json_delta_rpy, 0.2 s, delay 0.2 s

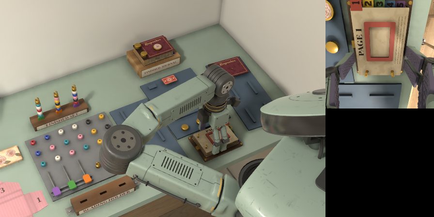R 521 -221 38, 0 0 -100, -93 37 0, 88. Base. Camera -27 692 1328, 42 -52 -74, -76 -64 2

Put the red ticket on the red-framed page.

{"arm": {"position": {"x": 2.7, "y": -1.6, "z": 18.0}}}
